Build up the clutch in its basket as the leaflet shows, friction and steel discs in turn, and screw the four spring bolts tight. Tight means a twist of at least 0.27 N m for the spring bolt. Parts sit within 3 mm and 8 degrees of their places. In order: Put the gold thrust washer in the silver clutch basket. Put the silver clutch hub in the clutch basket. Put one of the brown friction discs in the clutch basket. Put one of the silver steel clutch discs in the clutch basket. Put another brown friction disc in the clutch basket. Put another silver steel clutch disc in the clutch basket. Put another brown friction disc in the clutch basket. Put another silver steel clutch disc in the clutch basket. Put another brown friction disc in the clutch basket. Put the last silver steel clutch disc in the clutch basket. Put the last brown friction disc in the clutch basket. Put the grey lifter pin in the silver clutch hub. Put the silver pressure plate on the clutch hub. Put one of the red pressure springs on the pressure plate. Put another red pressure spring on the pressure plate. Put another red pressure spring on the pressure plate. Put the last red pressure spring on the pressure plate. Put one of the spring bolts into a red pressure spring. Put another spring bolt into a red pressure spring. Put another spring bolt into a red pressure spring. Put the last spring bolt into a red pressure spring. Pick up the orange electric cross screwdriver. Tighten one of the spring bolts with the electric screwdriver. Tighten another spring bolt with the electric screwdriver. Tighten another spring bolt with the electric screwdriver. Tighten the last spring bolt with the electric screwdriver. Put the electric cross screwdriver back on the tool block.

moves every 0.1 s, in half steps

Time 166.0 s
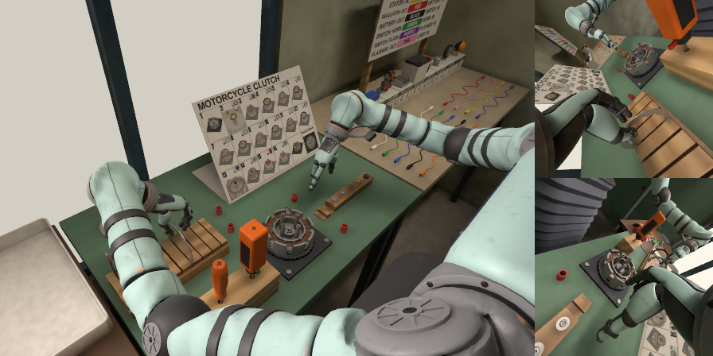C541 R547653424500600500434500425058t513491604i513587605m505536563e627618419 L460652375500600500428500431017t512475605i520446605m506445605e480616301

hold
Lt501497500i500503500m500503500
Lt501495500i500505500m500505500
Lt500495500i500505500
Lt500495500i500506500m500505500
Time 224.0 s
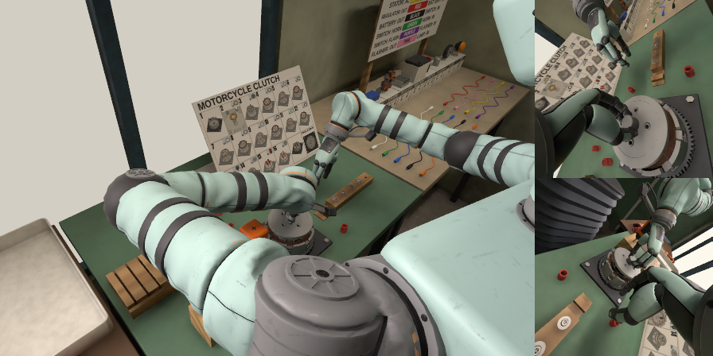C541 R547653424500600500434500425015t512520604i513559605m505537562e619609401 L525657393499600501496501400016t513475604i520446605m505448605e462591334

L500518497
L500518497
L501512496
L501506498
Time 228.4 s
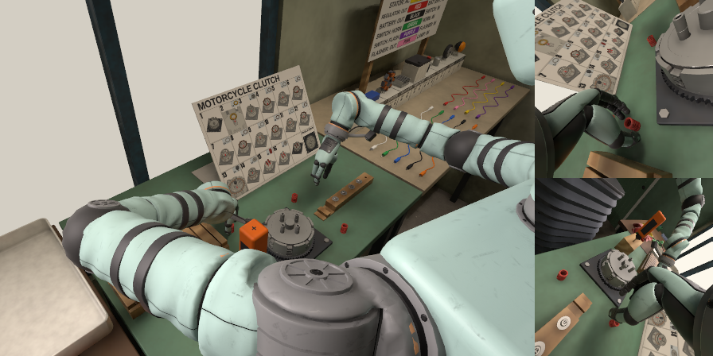C541 R547653424500600500434500425015t512520604i513559605m505537562e619609401 L487676400501600500489500401033t513484604i520438605m505438605e453594321

L501498498
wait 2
Lt500497500i500502500m500502500
Lt500495500i500504500m500504500
Lm500504500
Lt500496500i500504500m500504500
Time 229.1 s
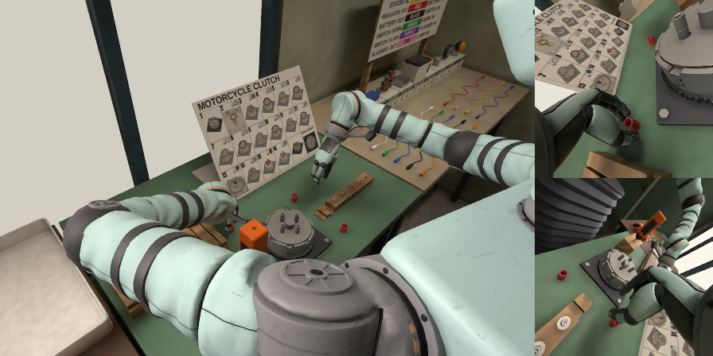C541 R547653424500600500434500425015t512520604i513559605m505537562e619609401 L487676400500600500489500401026t513480604i520441605m505441605e453594321

Lt500496500i500504500m500504500
Lt500496500i500504500m500504500
Lt500496500i500504500m500504500
Lt500496500i500504500m500504500
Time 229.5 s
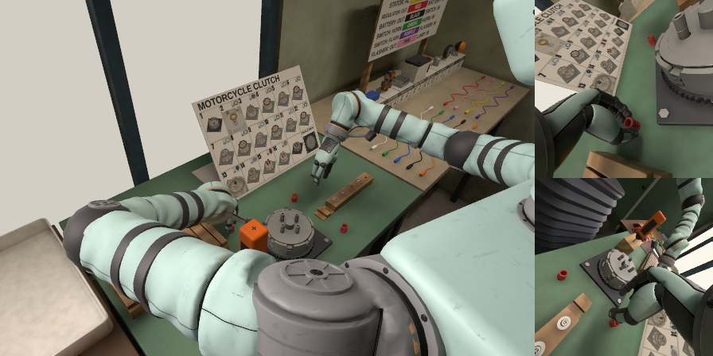C541 R547653424500600500434500425015t512520604i513559605m505537562e619609401 L487676400500600500489500401017t513475604i520446605m505446605e453594321

Lt500496500i500504500m500504500
Lt500496500i500504500m500504500
Lt500501500i501500500m500504500
Lt500501500i500499500m500504500
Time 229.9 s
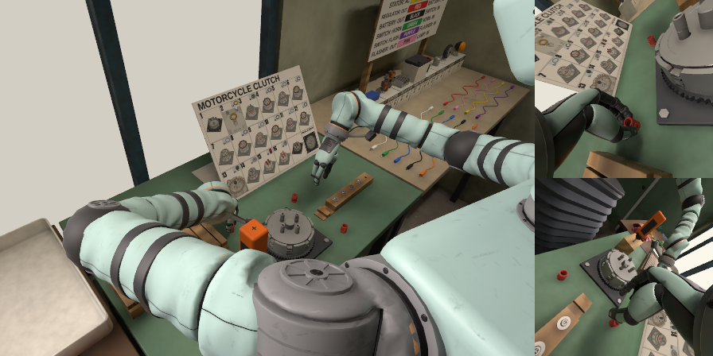C541 R547653424500600500434500425015t512520604i513559605m505537562e619609401 L487676400500600500489500401012t513473605i520448606m505450605e453594321

Lt500497500i500502500m501500500
Lt500491498i499504499m500501499
hold
Lt501493498
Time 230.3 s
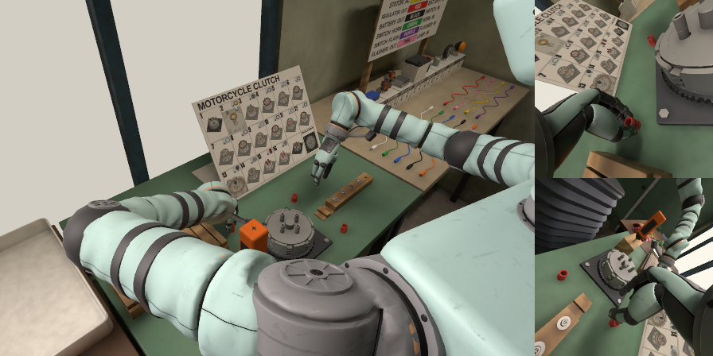C541 R547653424500600500434500425015t512520604i513559605m505537562e619609401 L487676400500600500489500401010t512472605i520448606m505451605e453594321

Li499504499m500502499
Lt502493498i499505499m500503499
hold
L501496498t501492498
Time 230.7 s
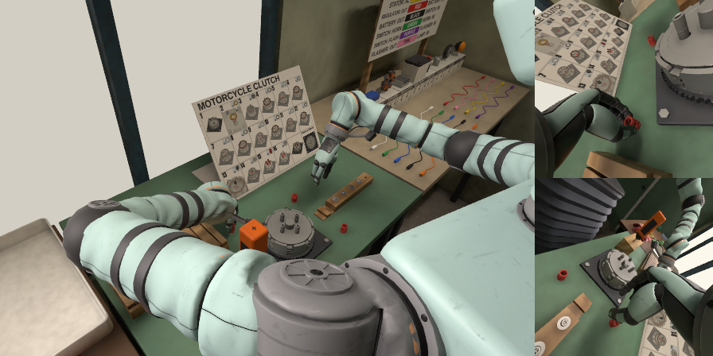C541 R547653424500600500434500425015t512520604i513559605m505537562e619609401 L487676400500600500489500401010t513472605i520448606m505451605e453594321

L501486498e500486507
L505472496500502500500i499506498
L524450495502506501500t501492497
L542432493502512501500
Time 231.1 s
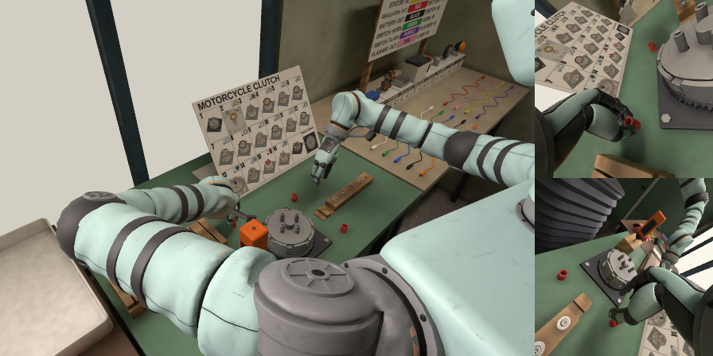C541 R547653424500600500434500425015t512520604i513559605m505537562e619609401 L489670400500600501487501401009t513472605i520448606m505451605e452590321

L556430491503518500500t501491497m500503498
L567434489506520502500t502490497i499506498m500504498
L575442485512524504500
L582450483518530503500
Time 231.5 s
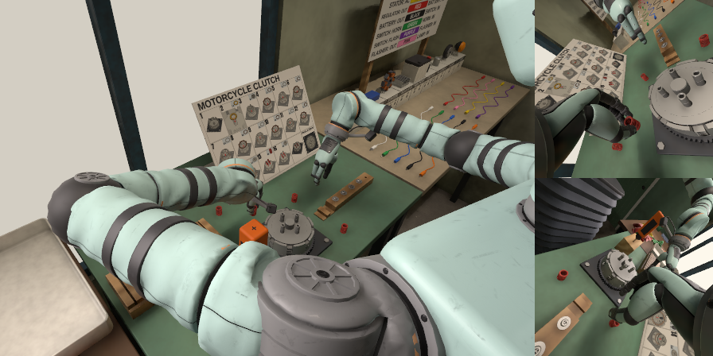C541 R547653424500600500434500425015t512520604i513559605m505537562e619609401 L503656398498600507472506404009t513471604i520448606m505451604e451584323

L586458481522528506500m500503499
L580468482524522508500
L554490487518512503500
L526510492509504501500
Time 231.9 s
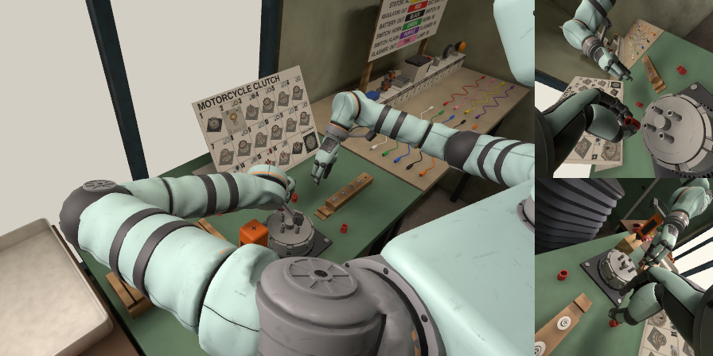C541 R547653424500600500434500425015t512520604i513559605m505537562e619609401 L519650396496597523456519412009t513471604i520448606m505451605e453589324

L510512497e506512505
L503506500
L500502497
hold
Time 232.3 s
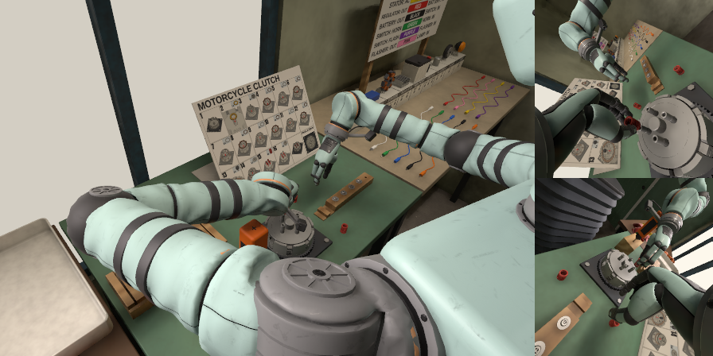C541 R547653424500600500434500425015t512520604i513559605m505537562e618609401 L520652395496597524456520413009t513471604i520448606m505451605e454591324

hold
hold
L498506499502502494500
L496512499504504488500
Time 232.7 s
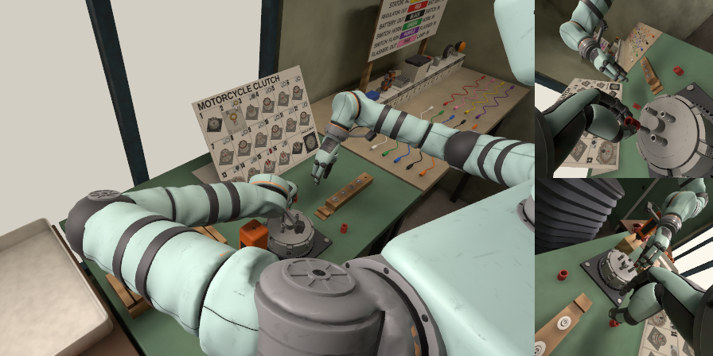C541 R547653424500600500434500425015t512520604i513559605m505537562e619609401 L520654395499597525455522413009t513471604i520448606m505451605e453592323

L495512496
L497510498
L502504501
L502500504497500498500
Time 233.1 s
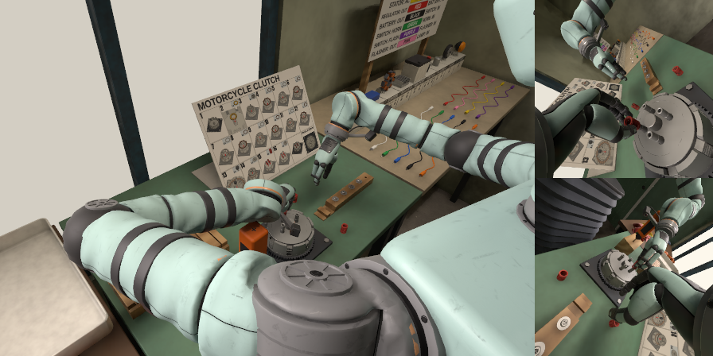C541 R547653424500600500434500425015t512520604i513559605m505537562e619609401 L520655396502597525455523414009t513471604i520448606m505451605e453594321

L500502507485500497500
L499504509471500496500
L499504509468500496500
L501502506474500496500
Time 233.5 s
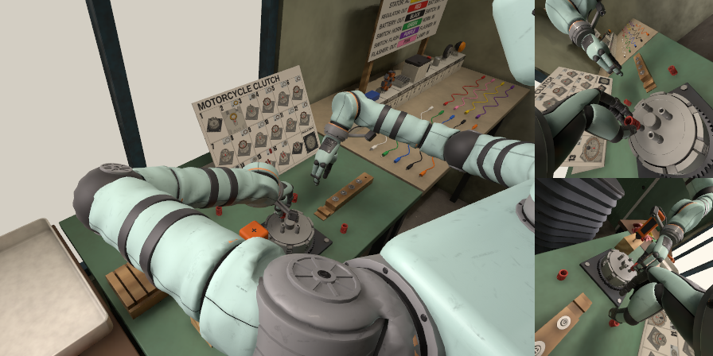C541 R547653424500600500434500425015t512520604i513559605m505537562e618609401 L519657397505600506456508411009t513471604i520448606m505452605e456585329

L500498503485500497500
hold
hold
hold
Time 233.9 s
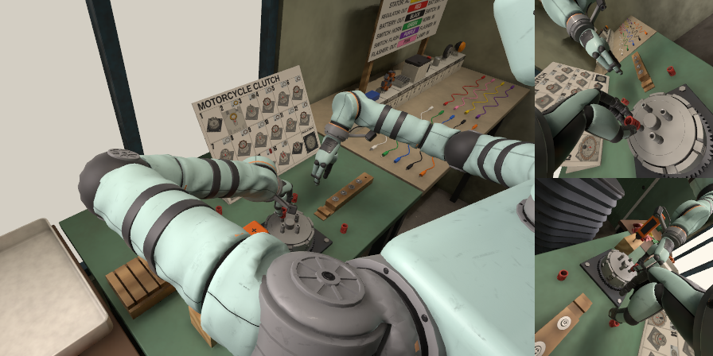C541 R547653424500600500434500425015t512520604i513559605m505537562e619609401 L519657397506600502456504410009t513471604i520448606m505452605e457581331

L502502497t501493498i499505498m500502499
L501508498t500498500i500502500m500501500
L501510498t500501500i500499500m500499500
L500508497t500501500i500499500
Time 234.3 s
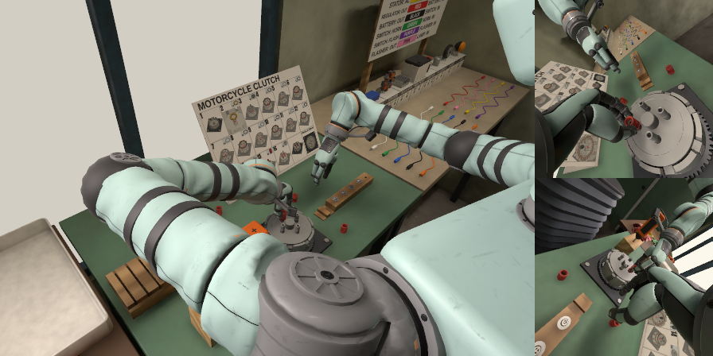C541 R547653424500600500434500425015t512520604i513559605m505537562e619609401 L520659397506600502456504410011t513473605i520447606m505451605e458582331

L500502497t500502500i500498500m500498500
Lt500502500i500497500m500497500
Lt500505500i500495500m500493500
Lt500507500i500494500m500492500
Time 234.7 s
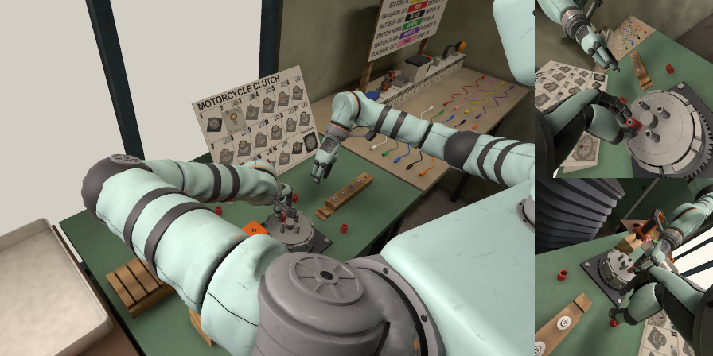C541 R547653424500600500434500425015t512520604i513559605m505537562e619609401 L519660397506600502456504410019t513476605i520443606m506446605e458583331

Lm500493500
Li500498500
hold
L501494498t500501500i500499500m500498501
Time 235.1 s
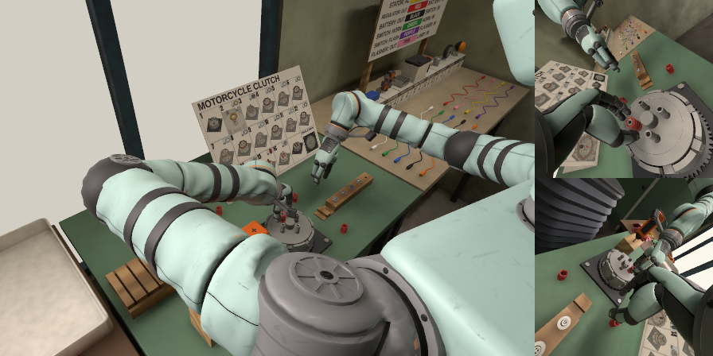C541 R547653424500600500434500425015t512520604i513559605m505537562e619609401 L519660397506600502456504410028t513481605i520440606m506441605e458583331

L500482497t500503500i500498500m500497501
L493474500499498502500m500497500e501470506
L465486514499486502500
L436504527499474502500
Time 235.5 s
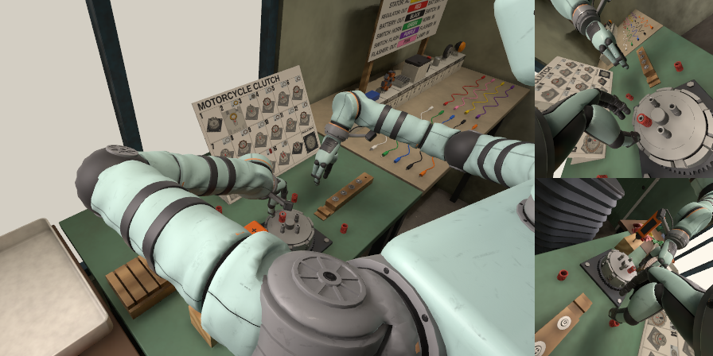C541 R547653424500600500434500425015t512520604i513559605m505537562e619609401 L514657400505600501463503407032t512483605i520438606m506438605e457579331

L421516534498468503500
L417520536499466504500
L415524535499466504500
L415524535499466504500
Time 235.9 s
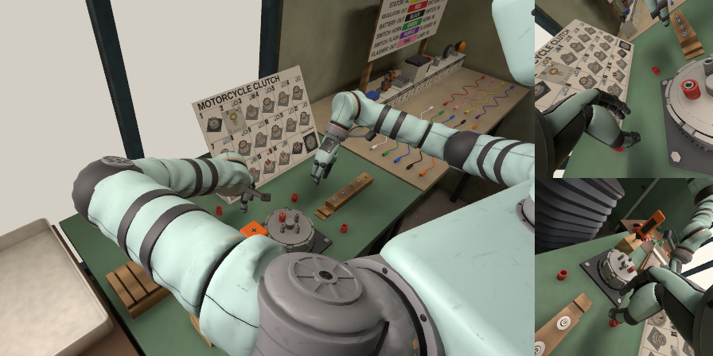C541 R547653424500600500434500425015t512520604i513559605m505537562e619609401 L495662408503600501487501401033t512483605i520438606m506438605e456582329

L417524536499466504500
L420522536499468504500
L442514525499478504500
L466508513500486503500
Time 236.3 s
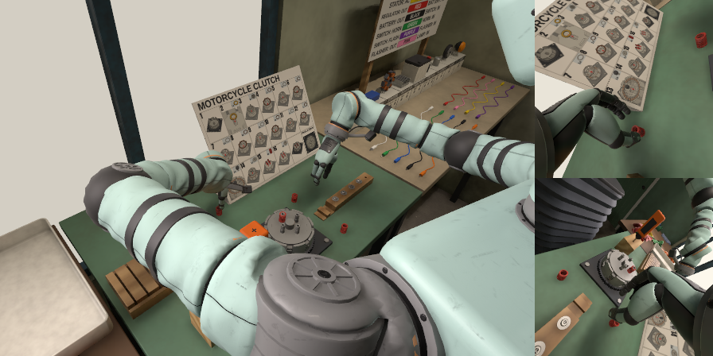C541 R547653424500600500434500425015t512520604i513559605m505537562e619609401 L480667415501600500507500400033t512483605i520438606m506438605e458586331

L484504505502492501500e509502509
L494500501e507500507
hold
hold
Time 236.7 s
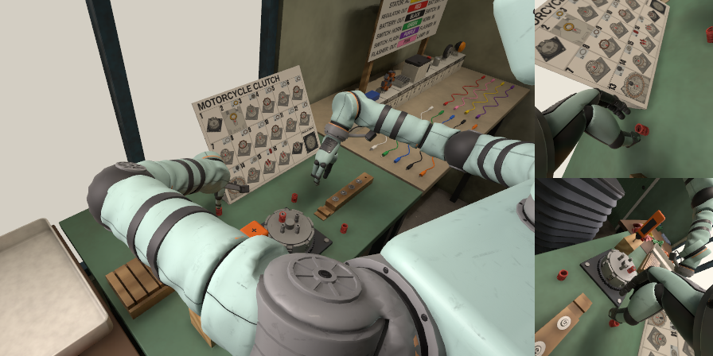C541 R547653424500600500434500425015t512520604i513559605m505537562e619609401 L478668415500600500509500400033t512483605i520438606m506438605e458586331

L498502499
L496506499
L497510498
L500516497
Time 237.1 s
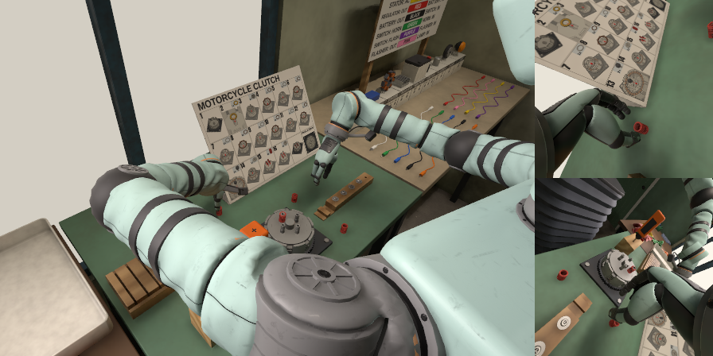C541 R547653424500600500434500425015t512520604i513559605m505537562e619609401 L477670416500600500509500400033t512483605i520438606m506438605e459587332

L501522498
L501524498
L501520496
L500512497
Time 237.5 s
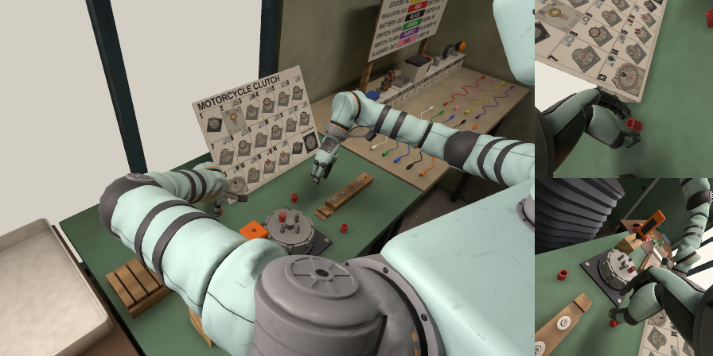C541 R547653424500600500434500425015t512520604i513559605m505537562e619609401 L477675416500600500509500400033t512483605i520438606m506438605e461591332

hold
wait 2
Lt500494500i500507500m500505500
hold
Lt500494500i500507499m500505500
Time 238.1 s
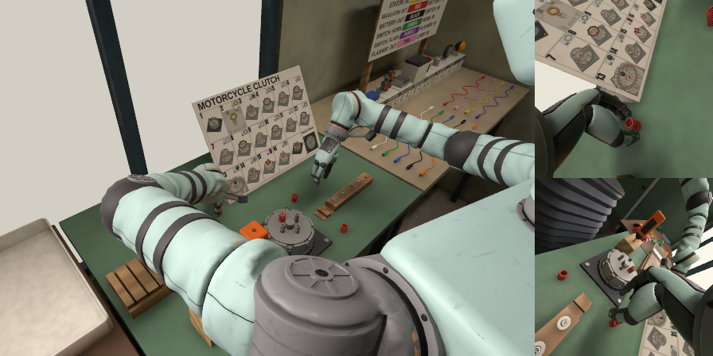C541 R547653424500600500434500425015t512520604i513559605m505537562e619609401 L477676416500600500509500400025t513480605i520443606m506441605e461592332

Lt500495500i500507499m500505500
Lt500496500i500506500m500505500
Lt500496500m500505500
Lt500495500i500505500m500505500
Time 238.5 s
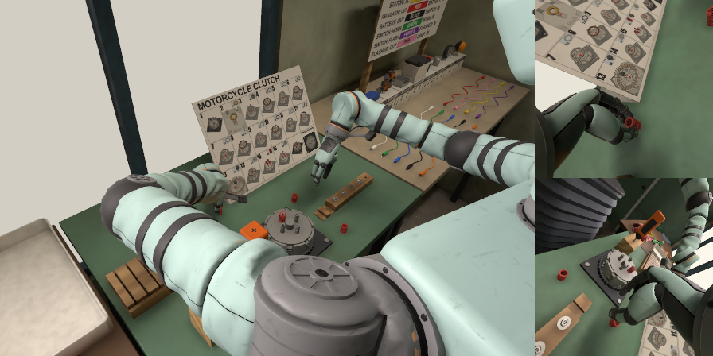C541 R547653424500600500434500425015t512520604i513559605m505537562e619609401 L477676416500600500509500400015t513475605i520449606m506447605e461592332

Lt500500499i500500499m500505500
Lm500505500
Lt500501500m500505500
Lm500505500
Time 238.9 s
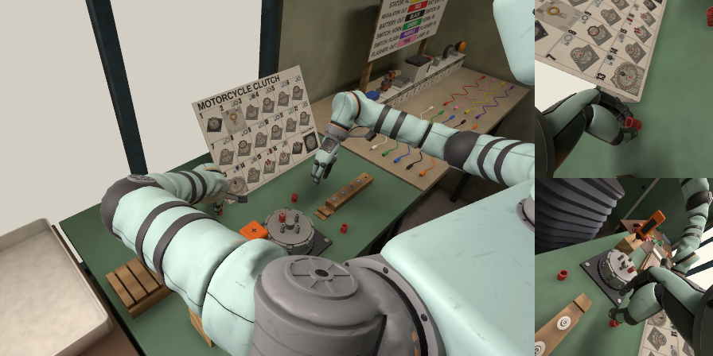C541 R547653424500600500434500425015t512520604i513559605m505537562e619609401 L477676416500600500509500400012t512476604i520449605m506452605e461592332

Li500499500m500505500
Lt501497499i499500500m500501499
Lt501492498i499503499m500502498
Lt500493500i500504501m500502500
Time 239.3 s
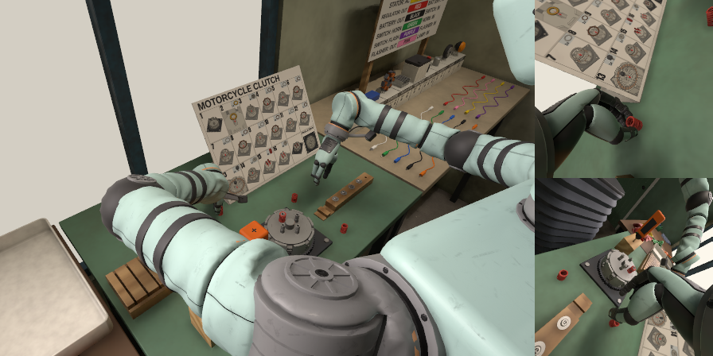C541 R547653424500600500434500425015t512520604i513559605m505537562e619609401 L477676416500600500509500400009t513474604i520449605m506456604e461592332

Lt500499500i500499500m500500501
Lt501496499i499502499m499502500
Lt501491497i499504498m499503498
Lt501490497i499506498m499504497
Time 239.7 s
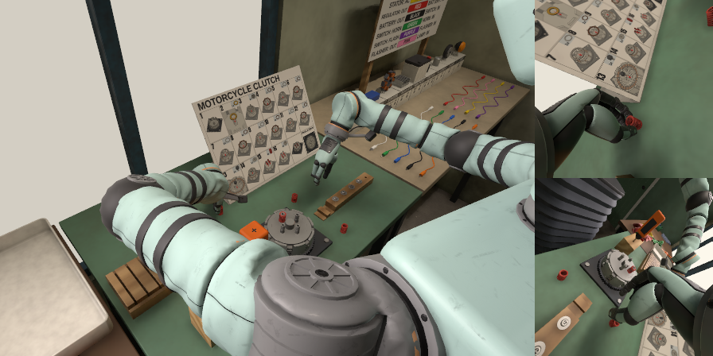C541 R547653424500600500434500425015t512520604i513559605m505537562e619609401 L477676416500600500509500400007t513472604i520448605m505458605e461592332

Lt501490497i499507498m500504498
hold
Li499508497m500501500
Li498509497
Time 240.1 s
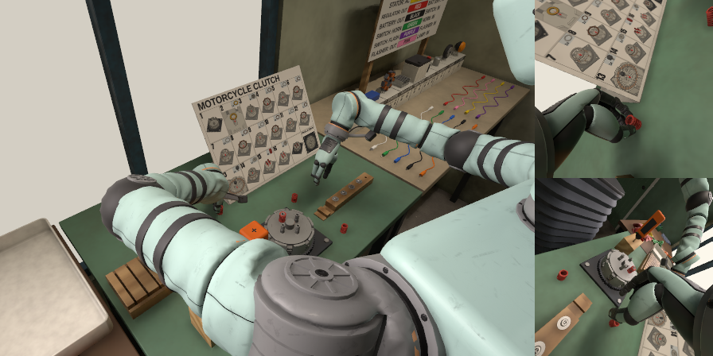C541 R547653424500600500434500425015t512520604i513559605m505537562e619609401 L477676416500600500509500400004t512470604i520448605m505461603e461592332

L502490497499498502500
L502480497
L511462488502496501500
L526438474503490502500
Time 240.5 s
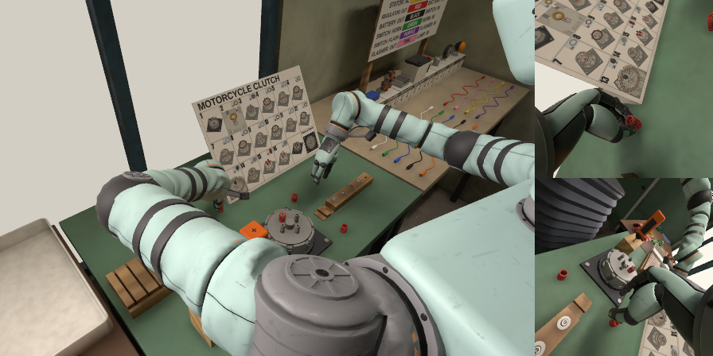C541 R547653424500600500434500425015t512520604i513559605m505537562e619609401 L478672415499600500511500401004t512471604i520448605m505461603e459590331

L537424465504486505500
L543420462505484506500e483460490
L551426460504482505500
L559434456504482505500m500499501
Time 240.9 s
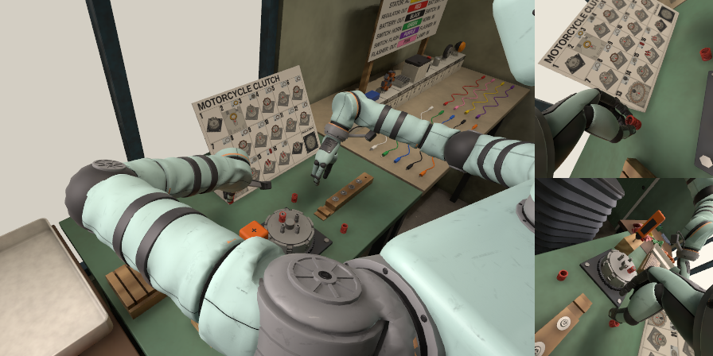C541 R547653424500600500434500425015t512520604i513559605m505537562e619609401 L487655407495600504523505403004t512471604i520448605m505461603e454582328

L567446455505482506500
L577462455504484508500
L583476454503486510500e535498540
L587488452503488510500e545506547
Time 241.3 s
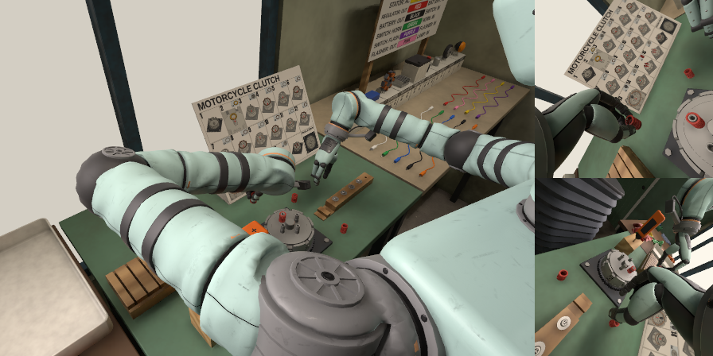C541 R547653424500600500434500425015t512520604i513559605m505537562e618609401 L503647398489599507535511407004t512471604i520448605m505460604e458580332

L586498449506490512500e554518549
L584510445508494513500e559528548
L566518457507498510500
L535524476503498507500
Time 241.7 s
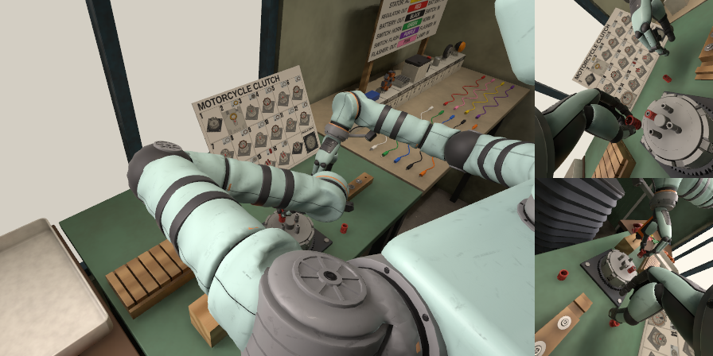C541 R547653424500600500434500425015t512520604i513559605m505537562e618609401 L520649388480597512538519409004t512471604i520448605m505460604e470585342

L511522488500498503500
L502512494
hold
L500500497
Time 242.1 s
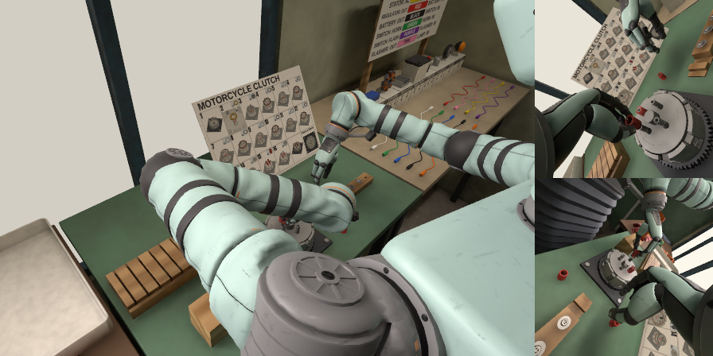C541 R547653424500600500434500425015t512520604i513559605m505537562e618609401 L521652387479597512538520410004t512471604i520448605m505460604e472588343

hold
hold
hold
L496502495508502499500
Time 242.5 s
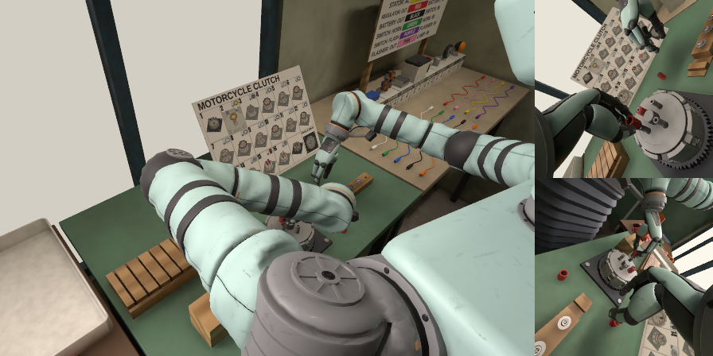C541 R547653424500600500434500425015t512520604i513559605m505537562e619609401 L521652387479597513538521410004t512471604i520448605m505460604e472588343

L496508492515504496500
L497506493511504498500
L498502496
L500504497
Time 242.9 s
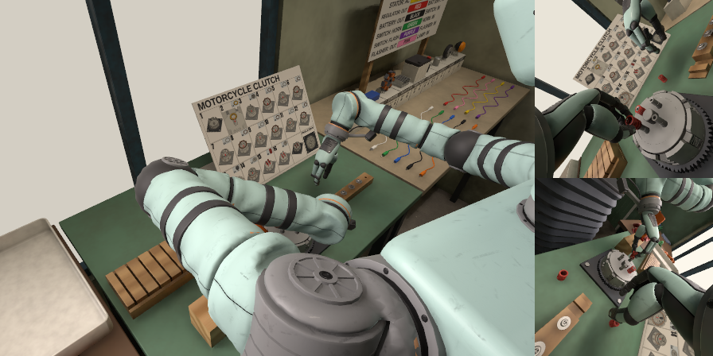C541 R547653424500600500434500425015t512520604i513559605m505537562e619609401 L521654386481596520537526411004t512471604i520448605m505460604e470590341

L500506497
L497504500
L494500501500500497500
L492500501492500487500
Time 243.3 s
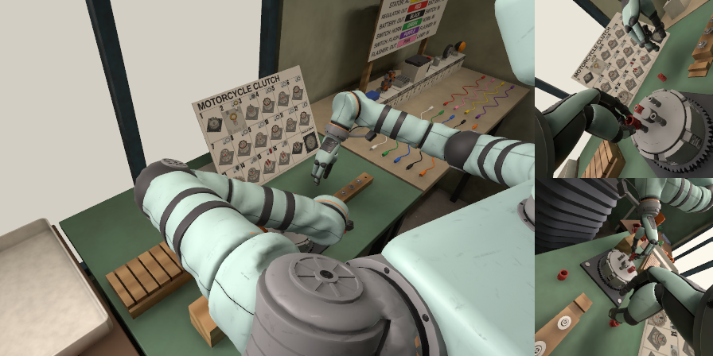C541 R547653424500600500434500425015t512520604i513559605m505537562e618609401 L520656387483597519537524410004t512471604i520448605m505460604e470591340

L490502503485500477500
L493502503484500474500e473478483
L494502501488500476500t503492498i499510497
L497500500492500484500
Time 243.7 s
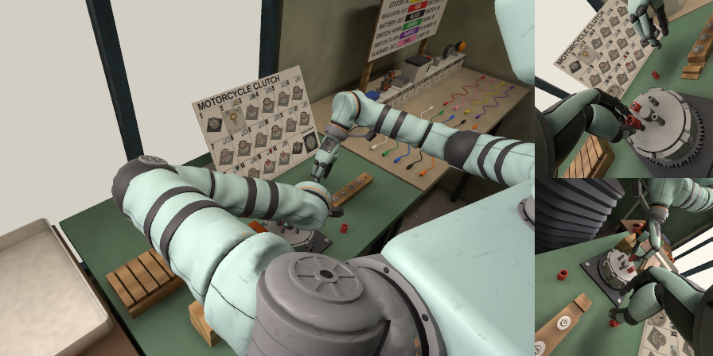C541 R547653424500600500434500425015t512520604i513559605m505537562e618609401 L519657387500600508540508409004t512471604i520448605m505460604e464587337

hold
L501496498500500500500
hold
hold
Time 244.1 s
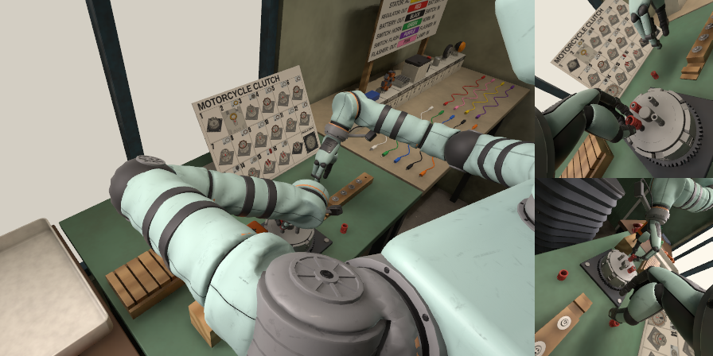C541 R547653424500600500434500425015t512520604i513559605m505537562e618609401 L519657387501600508540507409004t512471604i520449605m505460604e464587336

L500502497t502493498i498507498
L500508497t501498499i499502499
L500510497t500501500i500499500
L500508497t500501500m500498500
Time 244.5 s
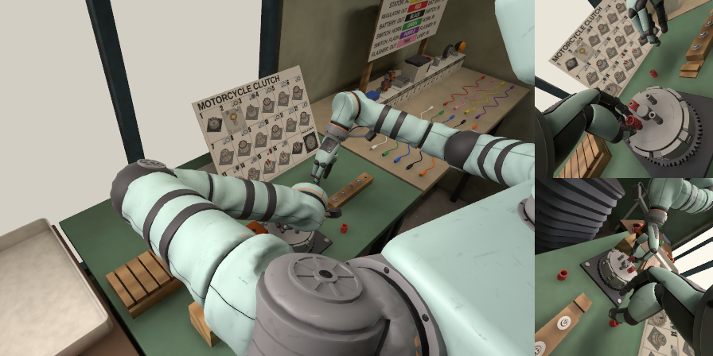C541 R547653424500600500434500425015t512520604i513559605m505537562e618609401 L519659387501600508540507409006t512472604i520447606m505460604e464588336

Lt500502500i500499500m500497500
Lt500503500i500498500m500496500
L501498498t500506500i500494500m500492501
Lt501508500i500491500m500485501
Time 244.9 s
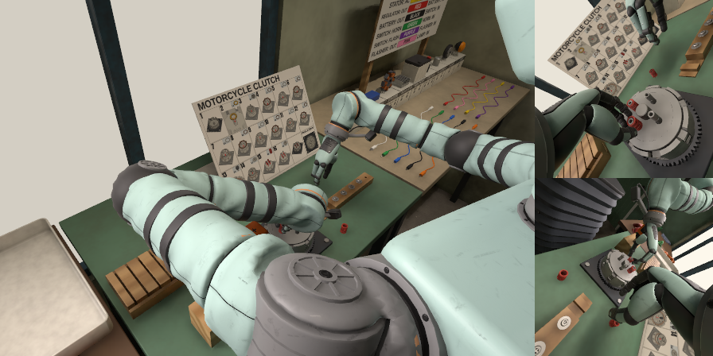C541 R547653424500600500434500425015t512520604i513559605m505537562e618609401 L519660387501600508540507409015t512476604i520443606m505454604e464589336

Lt501506500i500494500m500485501
Li500499500m501489501
hold
hold
Rt500496501i500504501m500500504
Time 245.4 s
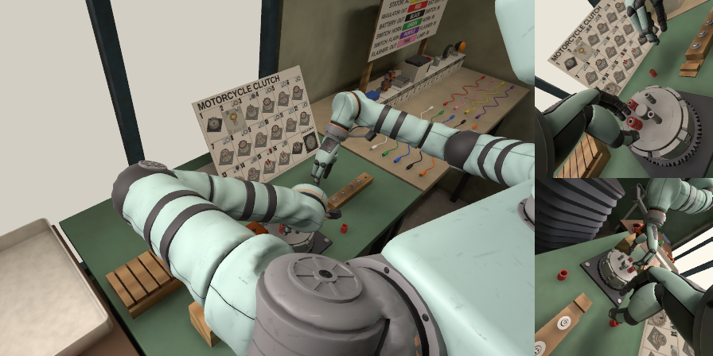C541 R547653424500600500434500425015t512520604i513559605m505537562e618609401 L519660387501600508540507409028t513481604i520441606m505441605e464589336

Rt500487502i500514502m499504520
Rt500477501i503523501m498524537
Rt501475499i504522499m499544538
Rt501481497i504516497m501544524
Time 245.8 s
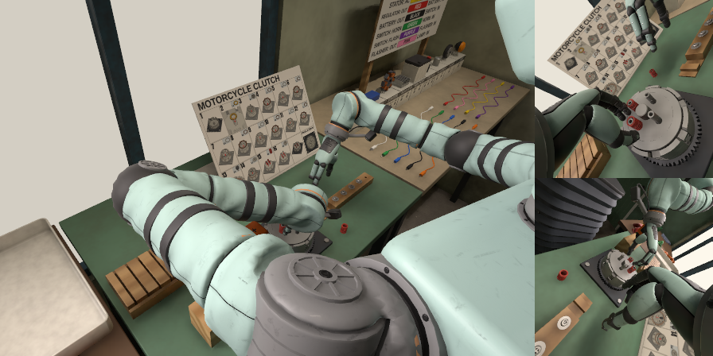C541 R547653424500600500434500425055t512500606i515580607m504555598e618609401 L519660387501600508540507409028t513481604i520441606m506441605e464589336

Ri505509498m501531508
Rm502517500
Rm501509499
hold
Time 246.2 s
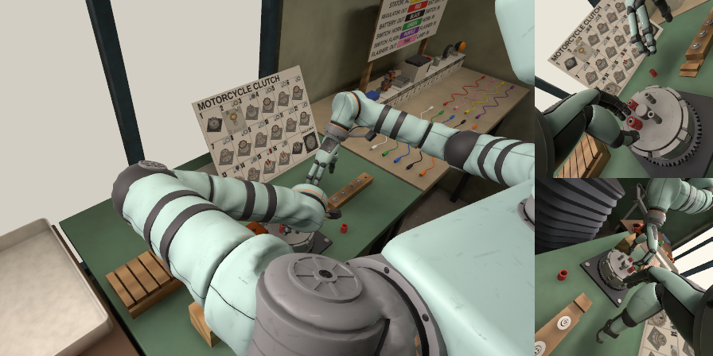C541 R547653424500600500434500425081t513490603i520588605m505588606e618609401 L519660387501600508540507409028t513481604i520441606m506441605e464589336

R498498499500502500500t500502501i500497501m500498500 L500494497
R489508502500512500500t500507501i500491501m500491500 L500482497
R478520506501524498500t500511501i500488500m500488500 L497466498500502500500
R466530513501538498500t500511501m500489500 L478442496500508500500e475450487
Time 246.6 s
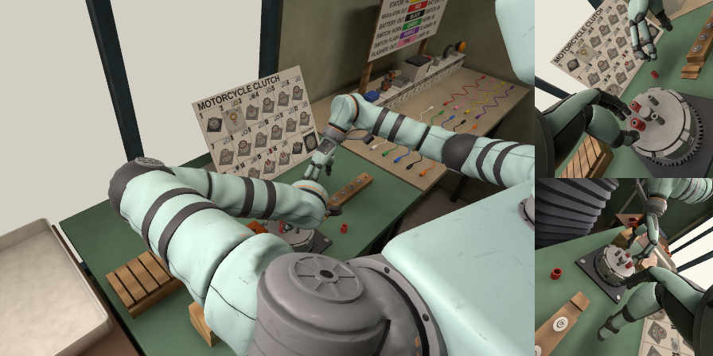C541 R544655425501600499427500431073t513495604i520579607m505582605e617611400 L519656387501600508540507408028t513481604i520441606m506441605e463587336

R457538518502548501500t500509500m500488500 L460422493497514500500
R454542519502552501500t500506499i500495499m500488500 L447418491496518502500
R455540517503550500500t500504498i500490500m500488500 L435424490496522502500
R469530512503536500500t500507499i500488500m500495500e472526477 L421450490496526502500
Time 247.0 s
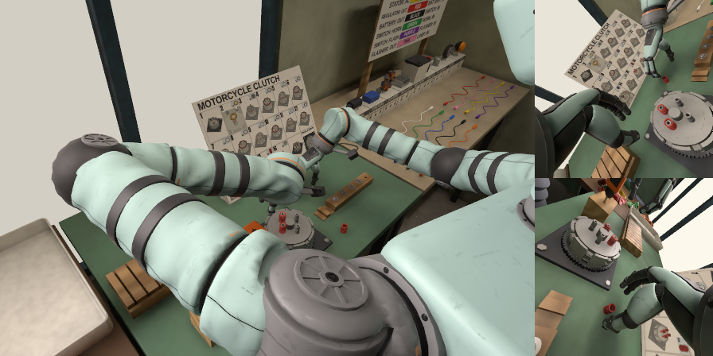C541 R535665430501600499407501462051t513505605i520571605m505567606e611618395 L507640386501600505527505404028t513481604i520441606m506441605e452571325

R483516507502522501500t500511500i500495500m500495500 L409480489493530503500
R490506503502512501500t500506500i500498500m500499500 L407510489493532503500
R497502500t500503500i500498500m500496499 L414530489496530502500
R500498500m500498500 L439528493497520500500
